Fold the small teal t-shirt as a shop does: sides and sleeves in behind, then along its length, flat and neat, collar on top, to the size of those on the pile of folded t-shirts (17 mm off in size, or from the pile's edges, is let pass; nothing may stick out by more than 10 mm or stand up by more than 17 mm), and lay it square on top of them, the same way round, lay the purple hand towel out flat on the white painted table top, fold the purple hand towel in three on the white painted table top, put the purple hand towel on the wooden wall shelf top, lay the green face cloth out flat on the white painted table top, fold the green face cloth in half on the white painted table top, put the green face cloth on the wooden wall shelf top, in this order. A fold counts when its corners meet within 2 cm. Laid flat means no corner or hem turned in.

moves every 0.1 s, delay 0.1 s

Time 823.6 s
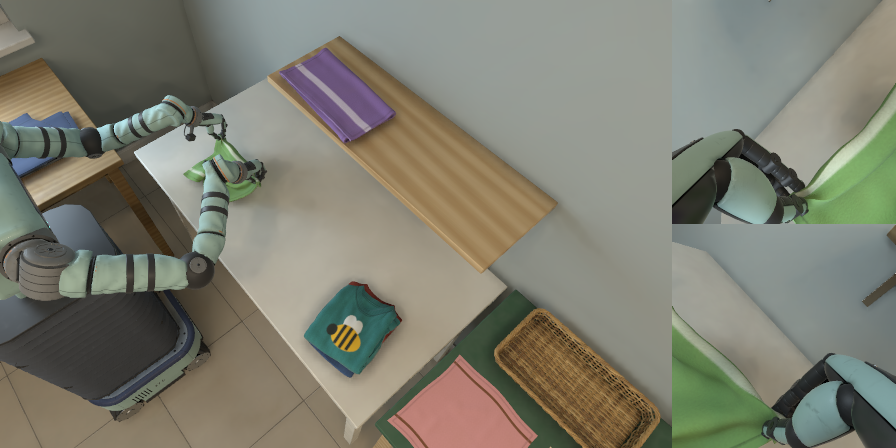C559 R437793461505599511572489568002t512530605i514543605m504544605e412756365 L404795506511599502419510442002t513472605i520459605m503457605e310776482

hold
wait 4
R497495499501500500500 L496494499500499499500
R494491499 L493490498
R492486498501500499500 L490485497501500499500
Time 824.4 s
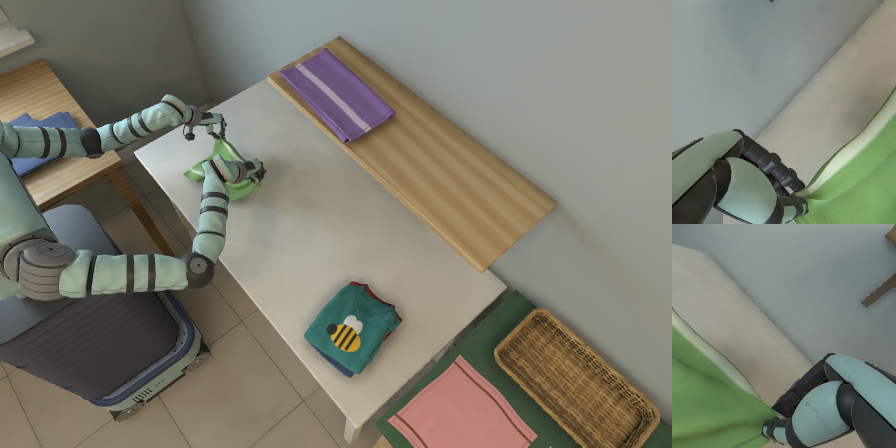C559 R436792460505599512572488568002t512530605i514543605m504544605e412756364 L403793506512599502420511441002t513472605i520459605m503457605e309777482

R490483498501499498500 L487481496501500498500
R488482497501499499500 L486480496501499498500
R488481497501500499500 L485480495
R488480496501500499500 L485479494501500499500
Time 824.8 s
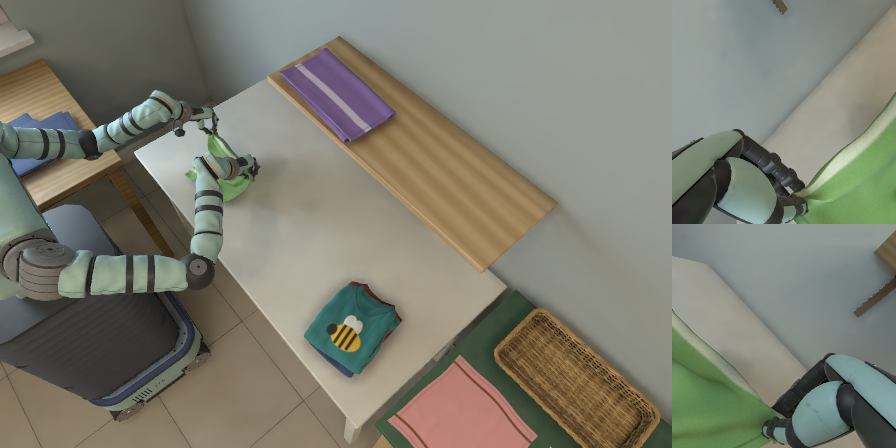C559 R432784459507599514572485568002t512530605i514543605m504544605e413754363 L397785504514599504421514441002t513472605i520459605m503457605e306779482

R488481495501499499500 L486480494501500498500e496501502
R487482494501499499500 L486481493
R486482494501500499500 L485481493501499499500
R487482493501500499500 L485481492501499498500
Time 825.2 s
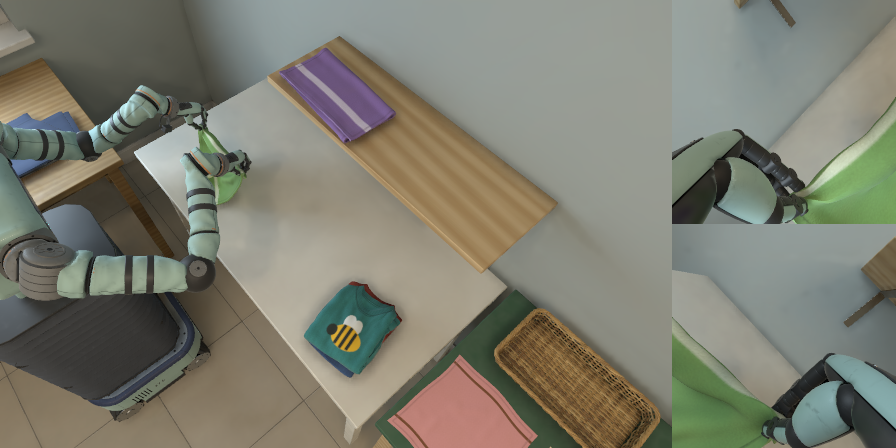C559 R426777457509598516571483568002t512530605i514543605m504544605e414752361 L391777502517598506421517441002t513472605i520459605m503457605e305781482

R488482492501499499500 L486481491
R487482491501499499500 L486482490501500499500
R487483491501500499500 L486482490
R487482490501500499500 L486481489501500499500e501498502
